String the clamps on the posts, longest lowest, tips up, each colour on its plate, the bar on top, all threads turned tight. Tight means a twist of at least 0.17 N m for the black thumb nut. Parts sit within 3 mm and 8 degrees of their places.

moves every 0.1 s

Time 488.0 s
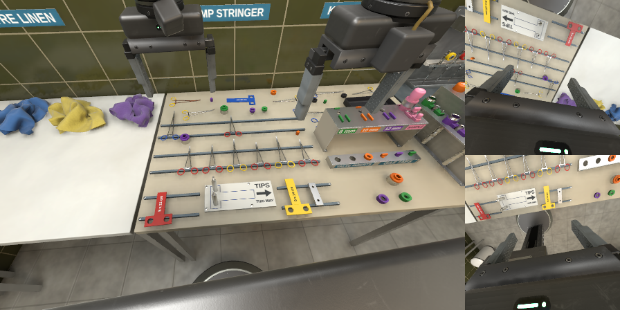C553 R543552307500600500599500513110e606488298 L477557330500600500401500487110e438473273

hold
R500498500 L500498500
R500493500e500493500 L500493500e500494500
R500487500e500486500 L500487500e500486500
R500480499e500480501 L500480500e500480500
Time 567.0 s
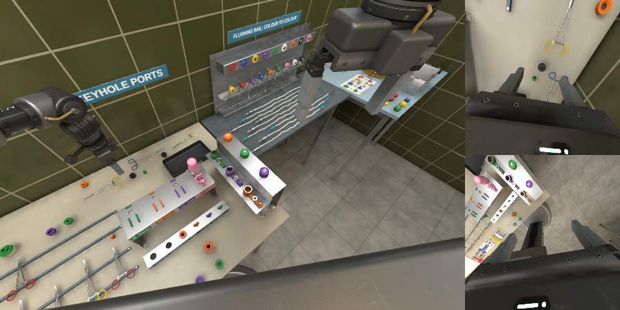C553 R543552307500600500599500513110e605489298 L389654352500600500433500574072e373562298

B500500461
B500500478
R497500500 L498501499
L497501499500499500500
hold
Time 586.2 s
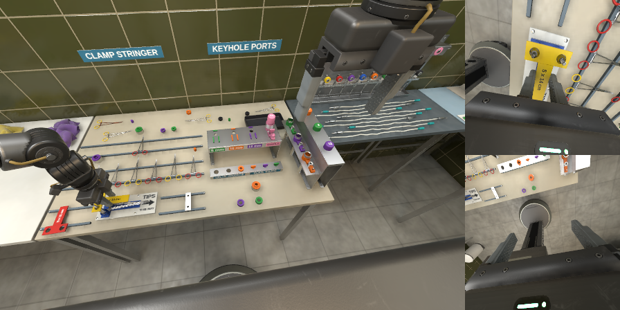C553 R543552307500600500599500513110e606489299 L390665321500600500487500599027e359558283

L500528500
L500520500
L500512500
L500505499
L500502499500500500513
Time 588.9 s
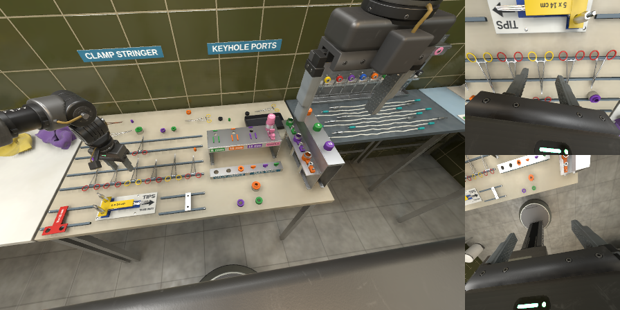C553 R543552307500600500599500513110e606489298 L394657351500600499401500512055e376561301

L502502513500483500500
L501501509500488500500
L501500507501492500500
hold
hold
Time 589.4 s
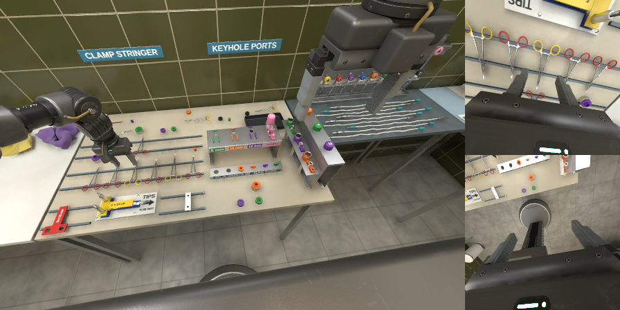C553 R543552307500600500599500513110e606489298 L395657357501600500401501487055e380563304

hold
L499507500500500500493
L499515501500499500483
L500527502
L500535504500499501500
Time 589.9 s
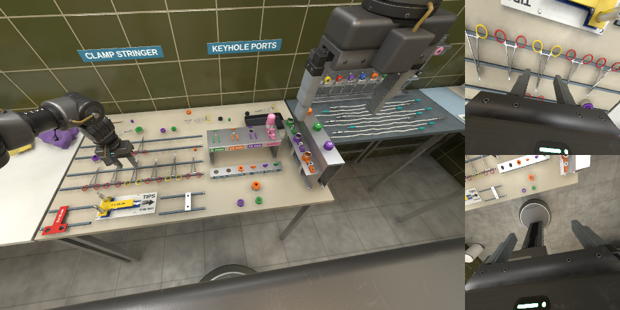C553 R543552307500600500599500513110e606489299 L395661358501600500401501486047e381567304

L500537502
L500530501500499500500
L500521500
L500513499
L500506500
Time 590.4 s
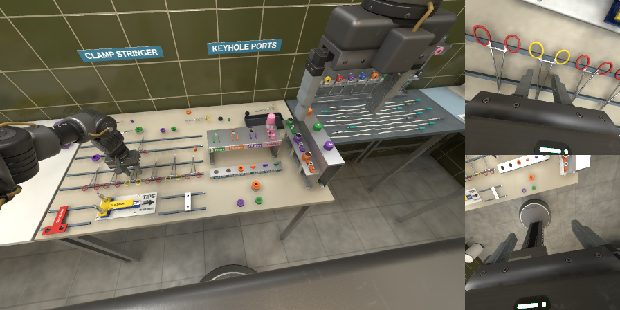C553 R543552307500600500599500513110e606489299 L395677358500600500401500485038e387576306

hold
hold
L500500500500500500478
hold
hold
hold
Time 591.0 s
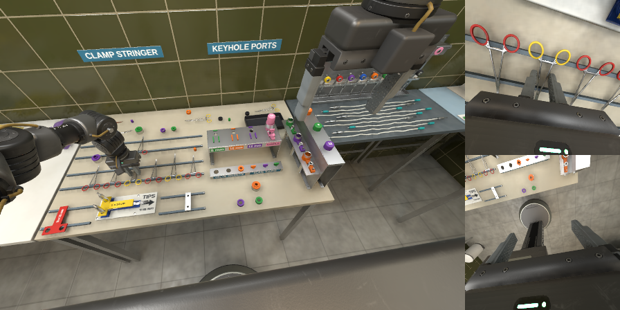C553 R543552307500600500599500513110e606489299 L395677358500600500401500485019e387577306

hold
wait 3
L500493500
L500483500
L500468500e489476497
L501456498500502500500e486468497
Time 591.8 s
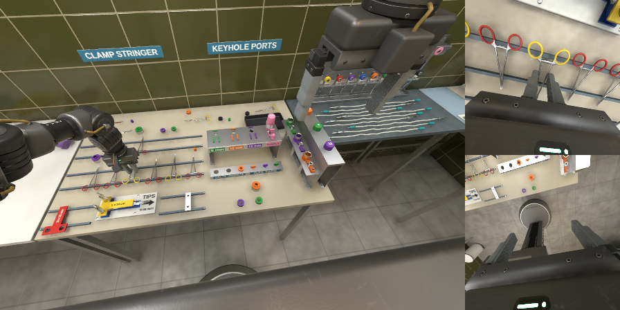C553 R543552307500600500599500513110e606488299 L395673358500600500401500485019e385572305

L500450493500508500500e482463494
L499453487500515500500e479467489
L498468480500524500500
L497486474499531500500
L497498470499536500500
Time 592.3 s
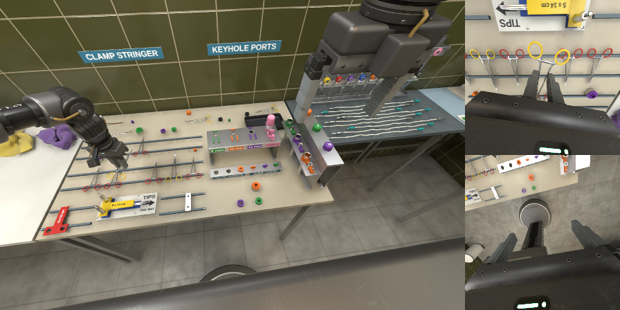C553 R543553307500600500599500513110e606489299 L394653351500600500402500518019e374559299

L497501469500538500500
L497503468500538500500
Re500501500 L497502468500538500500e484492482
L497502468499538500500
L498501470499537500500
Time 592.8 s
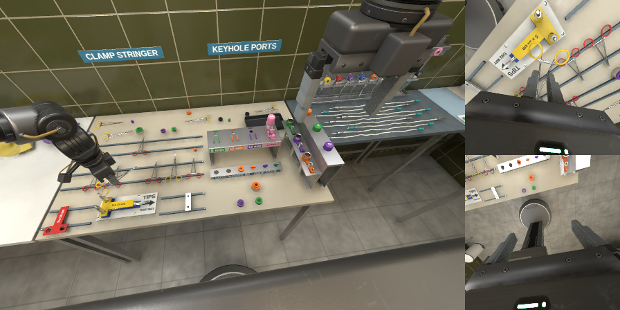C553 R543553307500600500599500513110e606489299 L392654334500600500434500575019e364555289

L498501473500534500500
L498501476500530500500
L498502480499524500500
L498501485499518500500
L500500490500512500500
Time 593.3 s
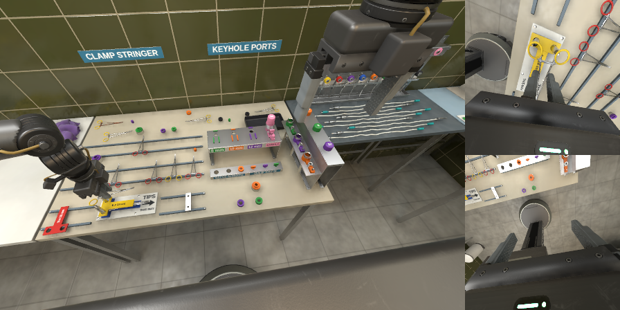C553 R543553307500600500599500513110e606489299 L391655323500600500478500598019e359554283

L500500494500508500500
hold
hold
L500500500
hold
hold
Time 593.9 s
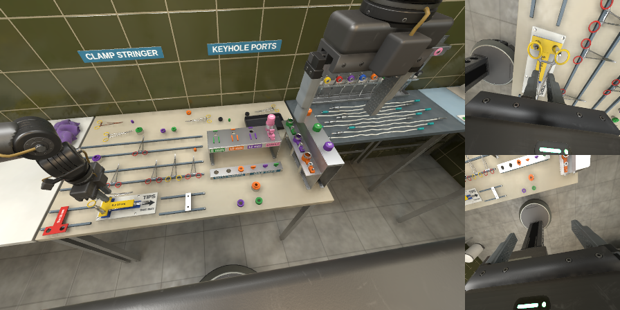C553 R543553307500600500599500513110e606489299 L391655321500600500485500599019e358554281

L500505499e500499501
L500513499500501500500
L499523500
L499531500
L500532500
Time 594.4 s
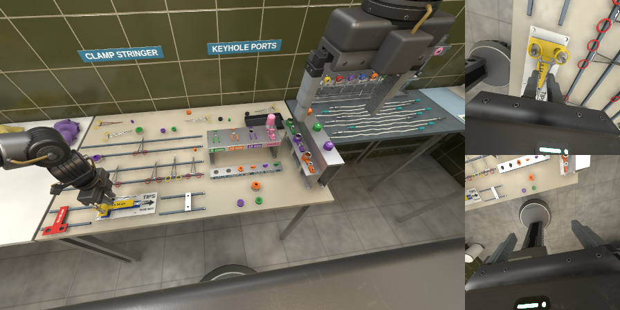C553 R543552307500600500599500513110e606489299 L391665321500600500486500599019e359558283

L501527500
L500518500
L500511499
L500505499
L501502500500500500512
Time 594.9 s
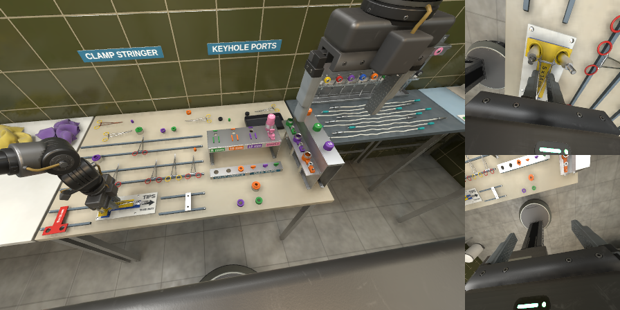C553 R543552307500600500599500513110e606489299 L391672321500600500486500599019e361564285

L500500500
hold
hold
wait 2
L500493500
L500485500500500500508
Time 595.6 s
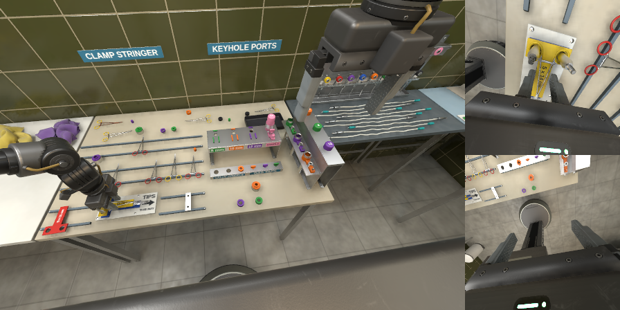C553 R543552307500600500599500513110e606489299 L391671321500600500486500599031e361564284

L501471501e495480495
L503460502500497500513e496474497
L510459509500490500500e501475503
L518468516500483500500
L525483523500477500500
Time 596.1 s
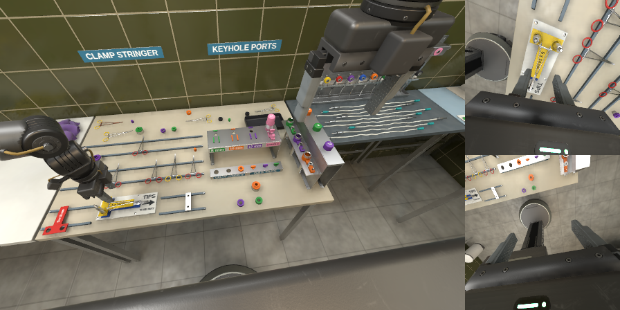C553 R543552307500600500599500513110e606489299 L395654325500600500473500596044e361554286

L528496528500473500504
L530503530500470500500
L531504531500468500500
L532504530500468500500
L532504530500468499503e531509527
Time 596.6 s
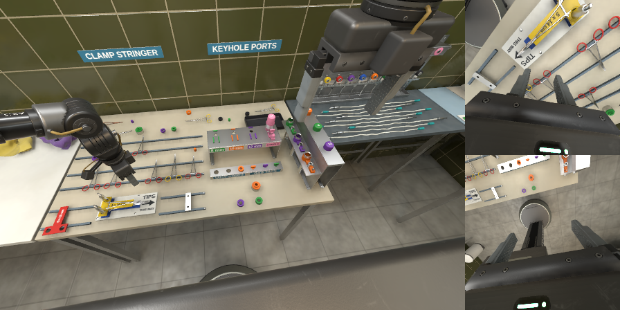C553 R543552307500600500599500513110e606489299 L409654338499600500432500573048e374557299

L532504530500468500500e534507526
L532504530500468500500
L532504530500469500500
L531504530501469500503
L527503526501473500500
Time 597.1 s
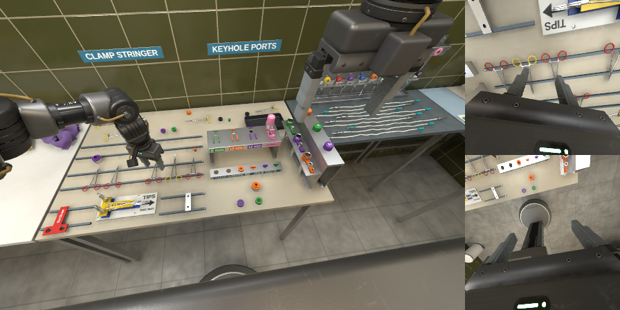C553 R543553307500600500599500513110e606489299 L427657355500600499402500520054e393563312

L524502523501476500500
L519502518500481500500
L515502514500485500500
L510501510500490500500
L506501506501494500500
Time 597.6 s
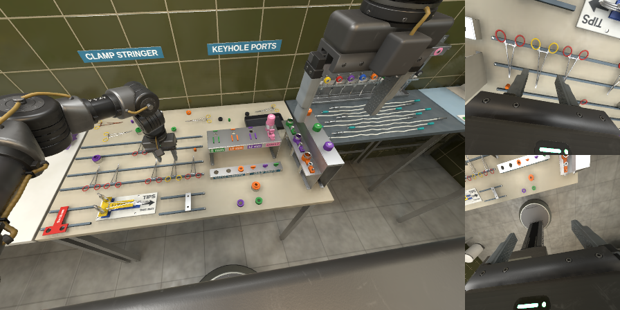C553 R543552307500600500599500513110e606489299 L436658364500600499401500488054e406566317

L502500503501497500500
hold
hold
hold
hold
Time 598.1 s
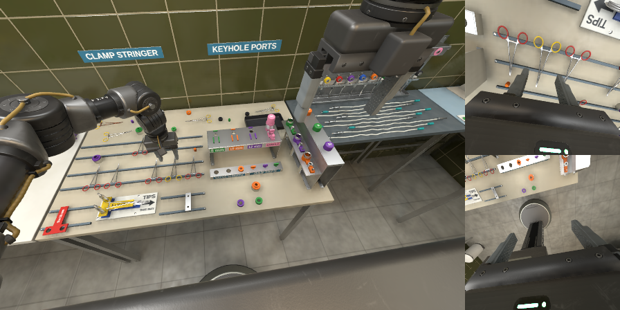C553 R543552307500600500599500513110e606489299 L437658364500600500401500485054e406566317

L500506498500501500495
L500514497500501500484
L500527495500502500500
L500535495500502500500
L499537496e508520499
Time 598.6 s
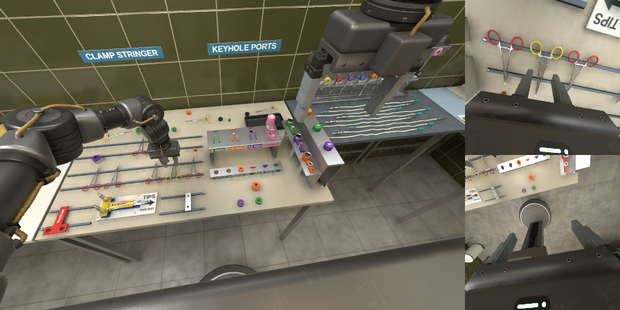C553 R543552307500600500599500513110e606489299 L437670363500600500401500488038e407573317

L499531499500501500500
L500521500
L501514499
L501506500
L500502500
